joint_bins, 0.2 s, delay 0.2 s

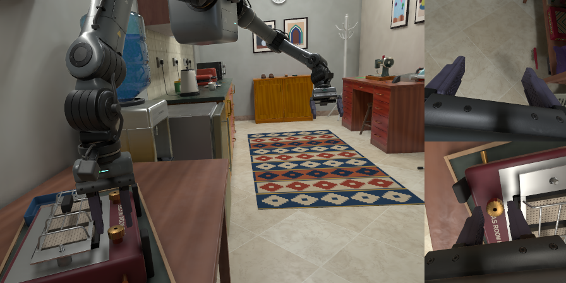R joints -21 100 -73 75 5 25 -32, 52 -762 110, 0 1 -100, -80 -60 -1, 40. L joints 44 55 -78 98 -33 9 -143, 443 139 140, 14 -73 -67, -99 -17 -3, 94. Torso joints 529. Base. Camera 403 -1167 378, -33 91 -25, 94 32 -8

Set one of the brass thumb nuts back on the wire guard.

128 126 129 127 127 128 127 108 128 128 128 128 128 128 128 255 128 128 128 128
